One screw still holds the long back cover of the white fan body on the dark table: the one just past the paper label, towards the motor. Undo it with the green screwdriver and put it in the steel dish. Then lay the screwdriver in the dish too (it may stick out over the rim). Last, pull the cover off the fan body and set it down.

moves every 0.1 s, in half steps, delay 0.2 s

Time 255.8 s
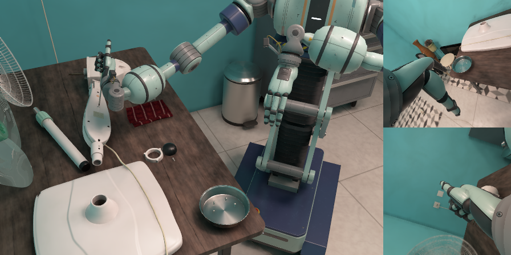C540 R411674560417468545544510589000t568594580i522539560m505537557r488534551e496685575 L561682490500600499538501593096t515512623i521394624m504394625r487393622e650645490

R510496511
hold
hold
R508498510
hold
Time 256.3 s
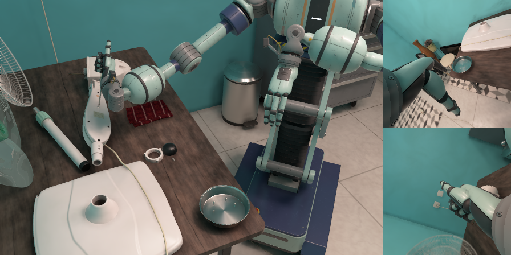C540 R411675560417468545544510589000t568594580i522539560m505537557r488534551e496685575 L561682490500600499538501593096t515512623i521394624m504394625r487393622e650645490

R508500510
R507502512
R508500510
hold
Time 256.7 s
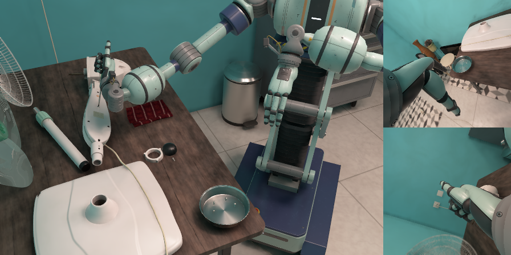C540 R411675561417468545544510589000t568594580i522539560m505537557r488534551e496685575 L561682490500600499538501593096t515512623i521394624m504394625r487393622e650645490

hold
hold
R508498510499500502500
R508500510501498502500
R506504508501494502500
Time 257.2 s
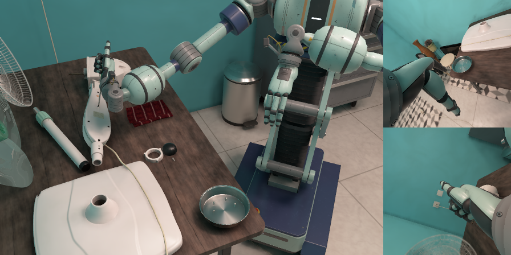C540 R410676560416468545544510589000t568594580i522539560m505537557r488534551e496684574 L561682490500600499538501593096t515512623i521394624m504394625r487393622e650645490

R505506505501490502500
R507506498506482502500
R506506491507474504500
R504506485511464505500
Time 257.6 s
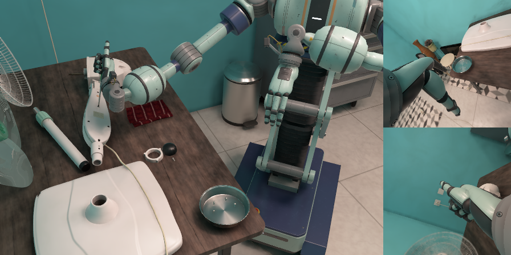C540 R410675560414468540540509591000t568594580i522539560m505537557r488534551e496686576 L562682490500600499538501593096t515512623i521394624m504394625r487393622e650645490

R502506478515454504500
R505506474515448504500
R505508472515446504500e497528565
R510510471517444505500e494518569
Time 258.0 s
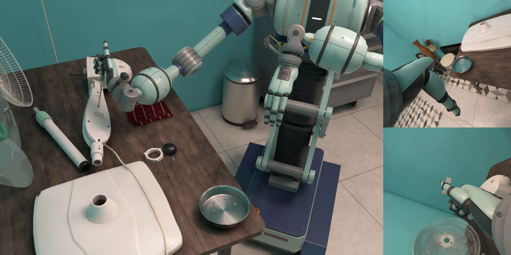C540 R410675554408464514514502599000t568594580i522539560m505538558r488534551e497698589 L562682490500600499538501593096t515512623i521394624m504394625r487393622e650645490

R511510472517444505500e494508571
R513512474515444504500e490498570
R515512475516444502500
R516514477516444502500
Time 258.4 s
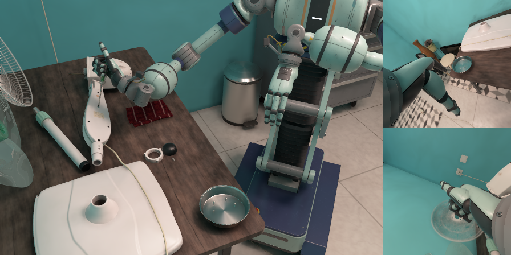C540 R411675547412462473475489596000t568594580i522539560m505538558r488534551e495702609 L562682490500600499538501593096t515512623i521394624m504394625r487393622e650644490

R520514480516444502500
R521516483515442500500
R522516485515442500500e478446554
R525518490515444500500e478438546
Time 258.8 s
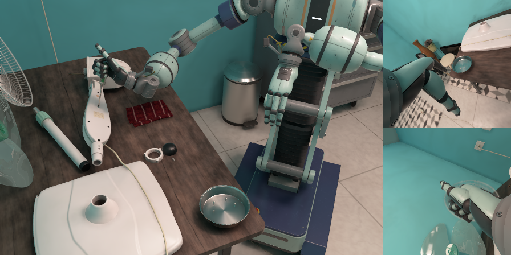C540 R416676539432466435440475576000t568594580i522539560m505538558r488534551e491696628 L562682490500600499538501593096t515512623i521394624m504394625r487393622e650645490

R526518494515444500500e480436536
R525518498515444500500e481432526
R526516505515444500500
R529516510515444498500
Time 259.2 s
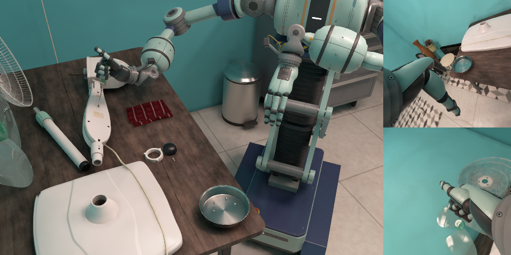C540 R422678535465476409416465542000t568594580i522539560m505538558r488534551e485679643 L562682490500600499538501593096t515512623i521394624m504394625r487393622e650644490

R527516513515444498500
R529514516515444498500
R528514518515444498500
R524512519513452497500
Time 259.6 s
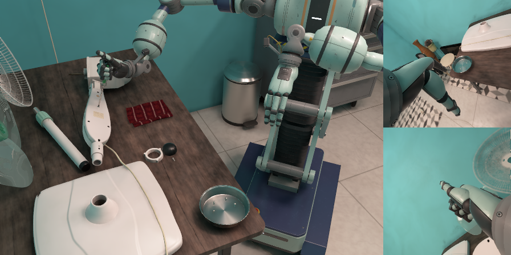C540 R430680533505489401408461500000t568594580i522539560m505538558r488534551e481657644 L562682490500600499538501593096t515512623i521394624m504394625r487393622e650645490

R518510519509464496500
R514508516505478497500
hold
hold
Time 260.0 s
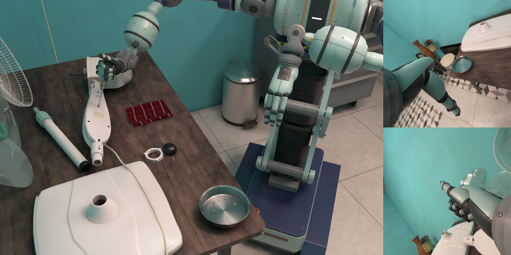C540 R435682534538500407414462465000t568594580i522539560m505538558r488534551e480651643 L562682490500600499538501593096t515512623i521394624m504394625r487393622e650645490

R512506518501484496500
R519508522505472497500
R519508524507468498500
R519510524507468498500
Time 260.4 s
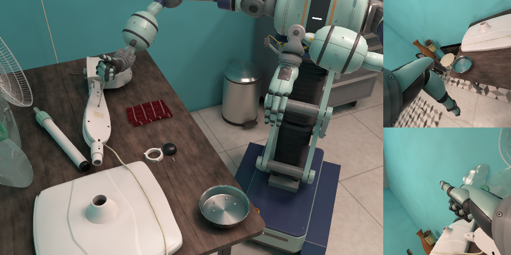C540 R437683535544503410417463458000t568594580i522539560m505538558r488534551e480652643 L562682490500600499538501593096t515512623i521394624m504394625r487393622e650645490

hold
R510508515501492498500
hold
hold
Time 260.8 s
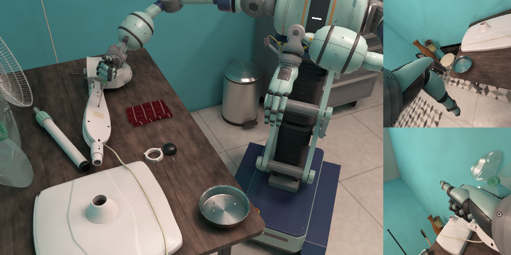C540 R439684537560508420426466442000t568594580i522539560m505538558r488534551e480657643 L562682490500600499538501593096t515512623i521394624m504394625r487393622e650645490

R510506517501486496500
R513508520505472497500
R515510521509468498500
R515510521509470498500
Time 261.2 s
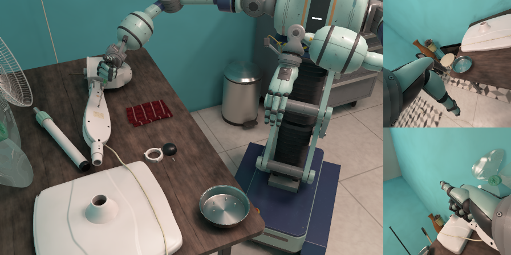C540 R440684538563509423429466438000t568594580i522539560m505538558r488534551e480658643 L562682490500600499538501593096t515512623i521394624m504394625r487393622e650645490

R510510515505480497500
R508508510
hold
hold
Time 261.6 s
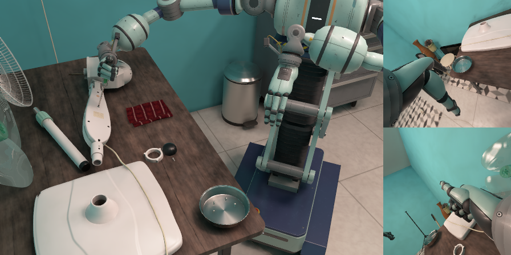C540 R442685540576514437443470424000t568594580i522539560m505538558r488534551e480664639 L562682490500600499538501593096t515512623i521394624m504394625r487393622e650645490

R507508514503484497500
R511510520509472498500
R515512521510466501500
R517512521510468501500
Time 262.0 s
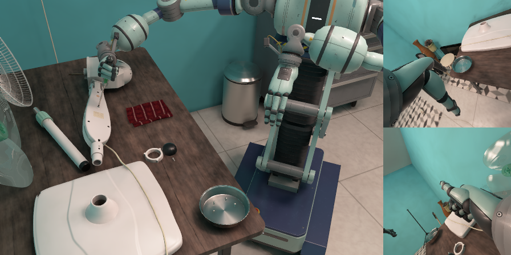C540 R443685541579515441446470421000t568594580i522539560m505538558r488534551e480666638 L562682490500600499538501593096t515512623i521394624m504394625r487393622e650645490

R513510514506478500500
R508508508
hold
hold
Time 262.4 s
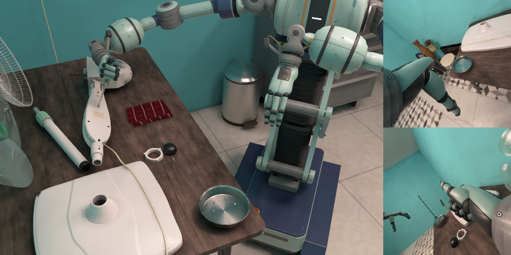C540 R445686545589520459464475410000t568594580i522539560m505538558r488534551e479670629 L562682489500600499538501593096t515512623i521394624m504394625r487393622e650645490

R513512514504484501500
R521518522509472506500
R525520523510466509500
R525518523510468509500
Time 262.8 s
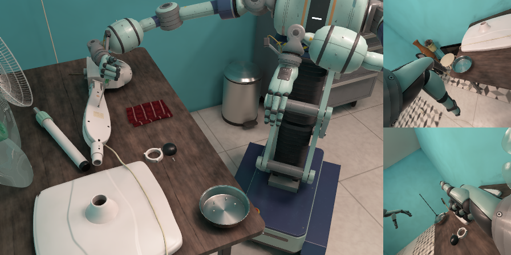C540 R446687546590523463469476408000t568594580i522539560m505538558r488534551e479670627 L562682490500600499538501593096t515512623i521394624m504394625r487393622e650645490

R518514517507478504500
R512508511
hold
hold
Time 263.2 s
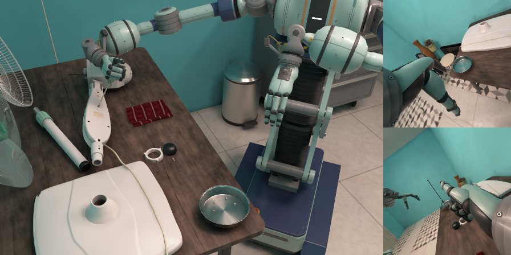C540 R449690550593532483489480403000t568594580i522539560m505538558r488534551e478670617 L562682490500600499538501593096t515512623i521394624m504394625r487393622e650645490

R505496505
R502488507
R505484505
R511484505
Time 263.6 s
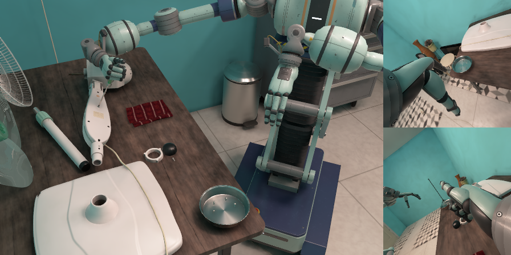C540 R449690550593532484490481402000t568594580i522539560m505538558r488534551e478670616 L562682490500600499538501593096t515512623i521394624m504394625r487393622e650645490

R515488506
hold
hold
hold
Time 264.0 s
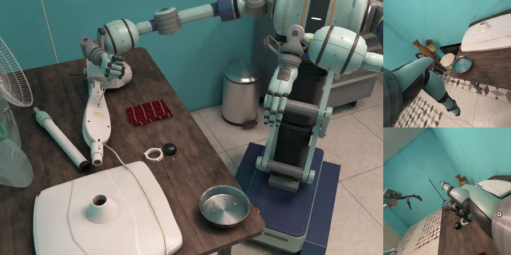C540 R449687550594530485490481402000t568594580i522539560m505537557r488534551e478669617 L561682489500600499538501593096t515512623i521394624m504394625r487393622e650645490

hold
hold
R511496507
hold
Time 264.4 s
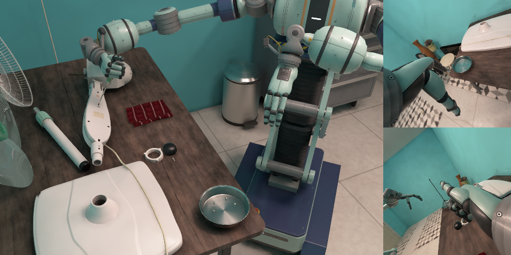C540 R449687550594530485491481402000t568594580i522539560m505537557r488534551e478669617 L561682489500600499538501593096t515512623i521394624m504394625r487393622e650645490

R509498504
hold
hold
hold
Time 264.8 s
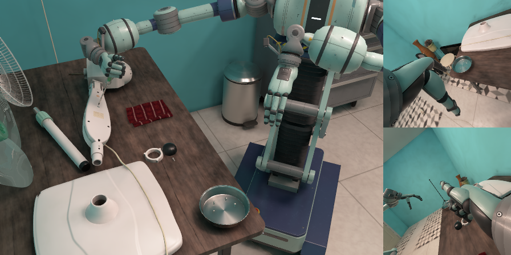C540 R449687550594530485490481402000t568594580i522539560m505537557r488534551e478669617 L561682490500600499538501593096t515512623i521394624m504394625r487393622e650645490

R506494502499508498500
R501488496495518495500
R490480489488532489500
R482478481485546486500
R480480480483552487500e505480561
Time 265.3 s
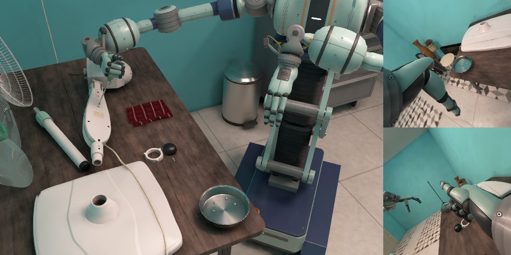C540 R449686549594528479484480403000t568594580i522539560m505537557r488534551e478669622 L561682489500600499538501593096t515512623i521394624m504394625r487393622e650645490

R483486485483552493500e504466557
R487490486483552495500e503462544
R491494485483550495500
R489492487485550496500
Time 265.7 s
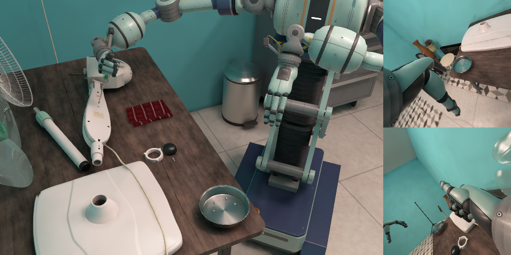C540 R444682543582516445451472418000t568594580i522539560m505537557r488534551e479662637 L561682490500600499538501593096t515512623i521394624m504394625r487393622e650644490

R486490490486548498500
R485488494484546498500
R486490492484546498500
R484492492484548498500
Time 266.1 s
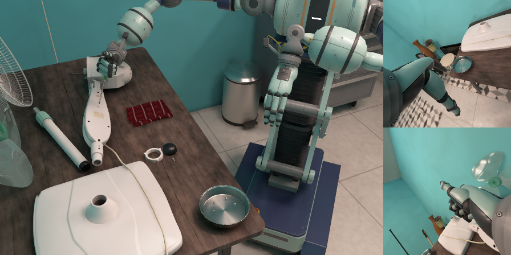C540 R439680537557506418424465445000t568594580i522539560m505537557r488534551e480650644 L561682489500600499538501593096t515512623i521394624m504394625r487393622e650645490

R481488495482550497500
R477488500482554497500
R475490502482556497500
R472488503480560497500
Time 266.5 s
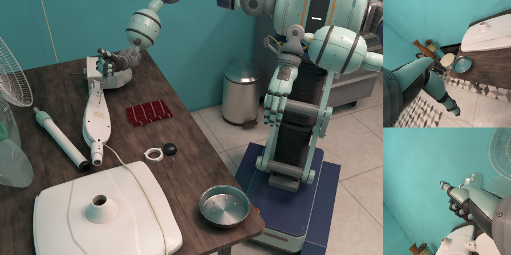C540 R433678535524494403410462480000t568594580i522539560m505537557r488534551e480648644 L561682490500600499538501593096t515512623i521394624m504394625r487393622e650645490

R464486509476574498500e505620472
R459486516472588497500
R457490530469600494500
R459486539466604495500
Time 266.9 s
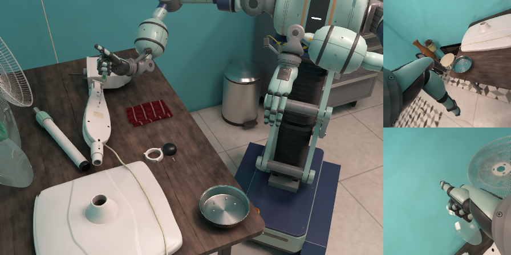C540 R425674535478478405411465529000t568594580i522539560m505537557r488534551e480659642 L561682490500600499538501593096t515512623i521394624m504394625r487393622e650644490

R467490545466604495500e540630341
R477492548468600496500e538580324
R490494545472588495500e532540331
R500494539476574496500e534516348
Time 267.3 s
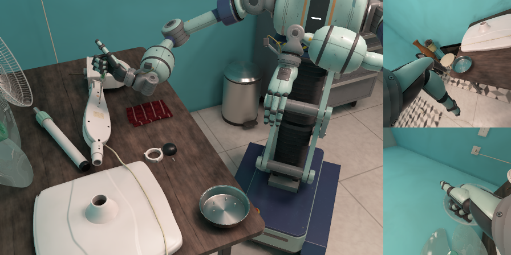C540 R413672544420463453456483588000t568594580i522539560m505537557r488534551e486689623 L561682490500600499538501593096t515512623i521394624m504394625r487393622e650644490

R502494538480564499500e539500353
R502498538482558499500e540482357
R506502533484550498500e531460374
R510506525486542496500e523438390
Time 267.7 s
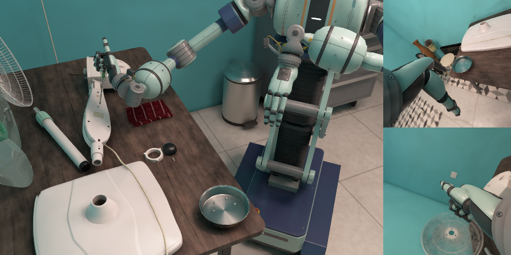C540 R411672555408463512512501599000t568594580i522539560m505537557r488534551e492695595 L561682489500600499538501593096t515512623i521394624m504394625r487393622e650645490

R511502521490530497500
R508502517
R505502512498504499500
R503502511
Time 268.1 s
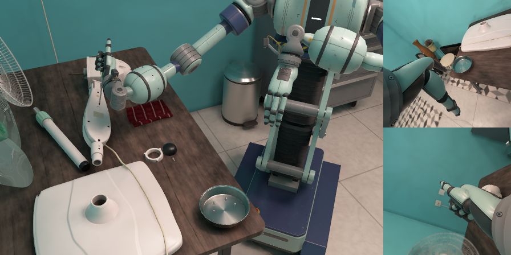C540 R412673560416467543542510590000t568594580i522539560m505537557r488534551e496687577 L561682489500600499538501593096t515512623i521394624m504394625r487393622e650644490

hold
hold
hold
hold
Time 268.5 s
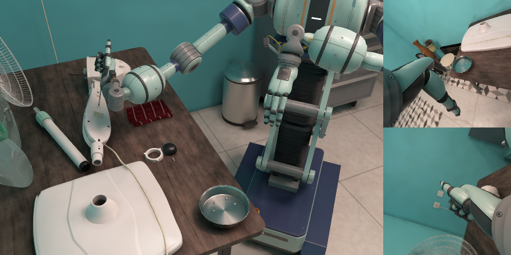C540 R411674561417467545544511589000t568594580i522539560m505537557r488534551e496685575 L561682490500600499538501593096t515512623i521394624m504394625r487393622e650645490

hold
hold
hold
R508496510
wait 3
R508498508
hold
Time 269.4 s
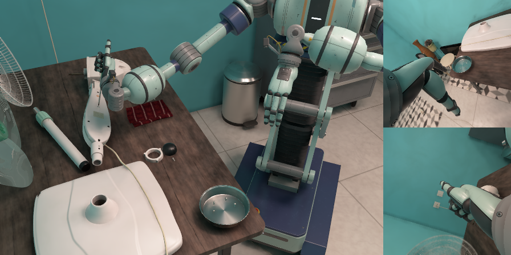C540 R411674561417468545544511589000t568594580i522539560m505537557r488534551e496685575 L561682490500600499538501593096t515512623i521394624m504394625r487393622e650645490

R508500508
R508502510
hold
hold
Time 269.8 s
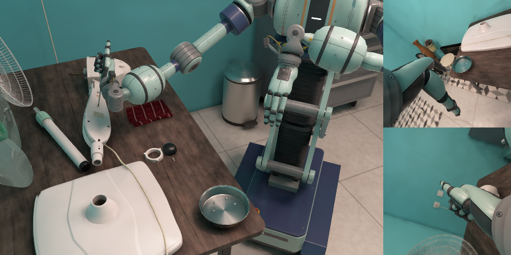C540 R411675560417467545544511589000t568594580i522539560m505537557r488534550e496684574 L561682489500600499538501593096t515512623i521394624m504394625r487393622e650645490

hold
R512496511
R513494512
R512494511
R510496511
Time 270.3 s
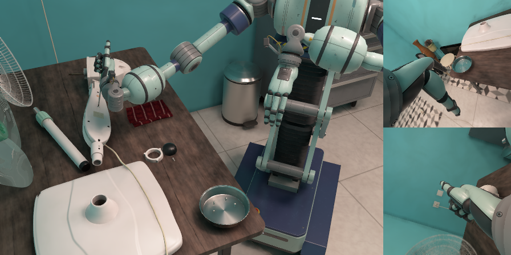C540 R411675560416468545544510589000t568594580i522539560m505537557r488534551e496685574 L561682489500600499538501593096t515512623i521394624m504394625r487393622e650645490

R510500511
R508500508
hold
hold
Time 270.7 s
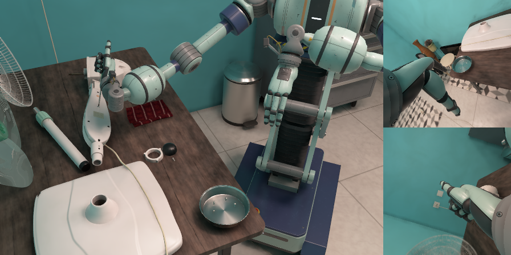C540 R411675561417467545544511589000t568594580i522539560m505537557r488534550e496685575 L561682490500600499538501593096t515512623i521394624m504394625r487393622e650645490

hold
R510498511
R508500510499498502500
R506502508501494502500
R505504505504490501500
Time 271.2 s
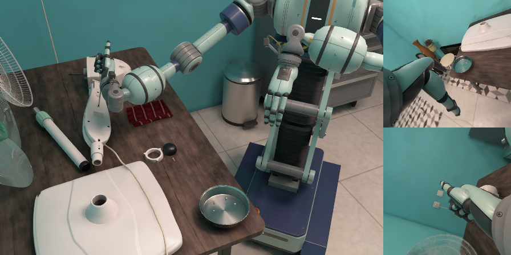C540 R411675560416468544544510589000t568594580i522539560m505537557r488534550e496684574 L561682490500600499538501593096t515512623i521394624m504394625r487393622e650645490

R504506499506482502500
R504506491507474504500
R502506484511464505500
R502506478514454504500
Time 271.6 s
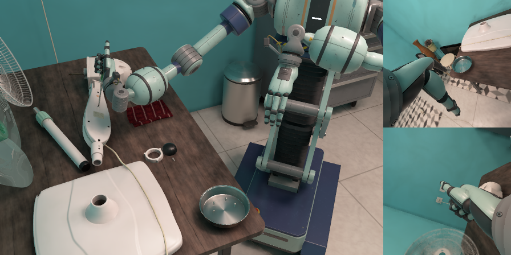C540 R410675558412466534533508594000t568594580i522539560m505537557r488534551e497690578 L562682490500600499538501593096t515512623i521394624m504394625r487393622e650645490

R503506474515448504500
R505506472517446505500e496528569
R507508473517444505500
R511510474517444505500
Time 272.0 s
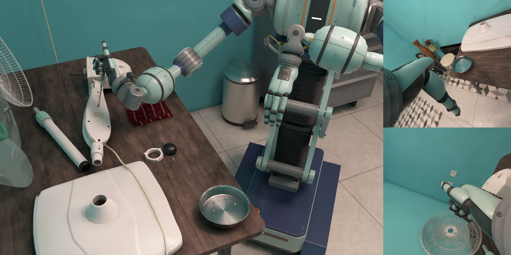C540 R410675551407462499500498600000t568594580i522539560m505538558r488534551e497701593 L562682490500600499538501593096t515512623i521394624m504394625r487393622e650645490

R513512474515444504500
R514512477516444502500
R516514479516444502500e483474572
R518514480516444502500
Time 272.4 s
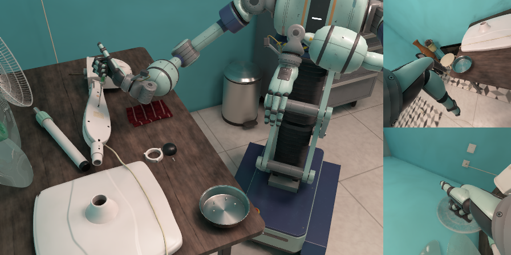C540 R413675544418462457461483590000t568594580i522539560m505538558r488534551e495703614 L562682490500600499538501593096t515512623i521394624m504394625r487393622e650645490

R521516483515444500500
R524516486515442500500
R523516490515442500500
R524516494515444500500e478434538
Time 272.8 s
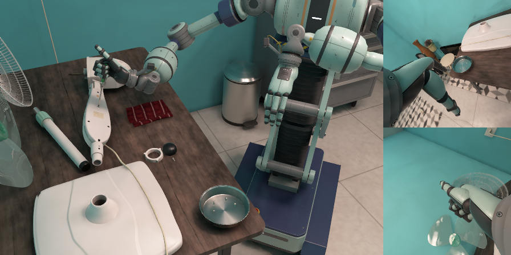C540 R418676537443469424429471565000t568594580i522539560m505538558r488534551e490694633 L562682490500600499538501593096t515512623i521394624m504394625r487393622e650645490

R527516501515446500500e478428527
R528516505515444500500e481426518
R526514511515444498500e481422503
R527514513515444498500e484432492
